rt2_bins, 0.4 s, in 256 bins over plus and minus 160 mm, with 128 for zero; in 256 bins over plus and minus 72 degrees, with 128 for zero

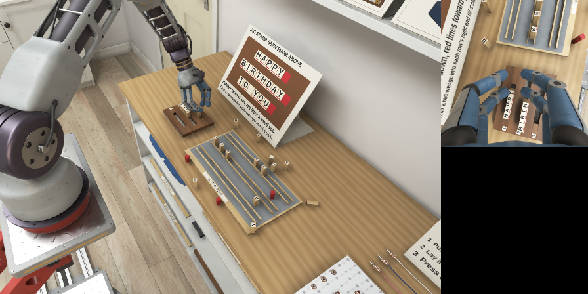R 743 279 89, 13 -42 -90, -97 -23 -3, 21, tips 18 -18 147, 18 19 147, -18 19 147, -18 -18 147. Base. Camera 295 -554 834, 38 59 -72, 85 -53 1

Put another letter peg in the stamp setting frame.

0 192 75 126 128 130 185 213 128 128 128 128 128 128 128 128 128 128 128 128 128 128 128
